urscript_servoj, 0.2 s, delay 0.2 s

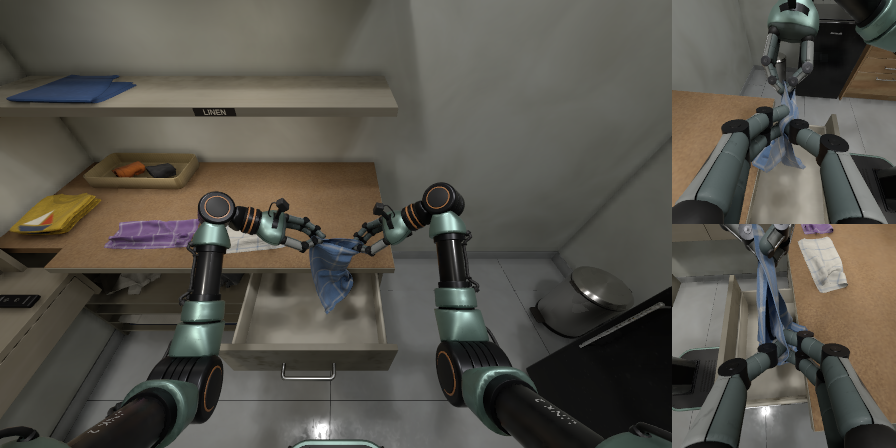R joints 30 -2 89 48 -106 22, 563 -58 980, 6 73 -68, 100 -4 4, 0, tips 0 -5 146, 12 4 146, -12 3 147. L joints 26 2 95 64 -99 27, 550 47 1019, 11 -87 -49, -99 -9 -5, 0, tips 0 3 145, 12 -2 147, -12 -5 147. Torso joints 726. Base. Head 0 45. Camera 136 0 1490, 70 0 -71, 0 -100 0
servoj([0.5224, -0.0271, 1.5615, 0.8341, -1.8550, 0.3801]) # right
rq_move(255) # right
set_thumb([0.000, -0.005, 0.146]) # right
set_index([0.012, 0.004, 0.146]) # right
set_middle([-0.012, 0.003, 0.147]) # right
servoj([0.4466, 0.0384, 1.6613, 1.1096, -1.7230, 0.4694]) # left
rq_move(255) # left
set_thumb([0.000, 0.003, 0.145]) # left
set_index([0.012, -0.002, 0.147]) # left
set_middle([-0.012, -0.005, 0.147]) # left
set_torso([0.726])
set_base([0.000, 0.000, 0.0000])
set_head([0.0016, 0.7867])

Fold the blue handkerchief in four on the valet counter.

servoj([0.4838, -0.0366, 1.6293, 0.8081, -1.8635, 0.3933]) # right
set_thumb([0.000, 0.021, 0.130]) # right
set_index([0.012, -0.014, 0.136]) # right
set_middle([-0.012, -0.019, 0.135]) # right
servoj([0.4095, 0.0478, 1.6743, 1.0974, -1.7198, 0.4459]) # left
set_thumb([0.000, -0.021, 0.130]) # left
set_index([0.012, 0.017, 0.136]) # left
set_middle([-0.012, 0.017, 0.136]) # left
set_head([0.0016, 0.7884])
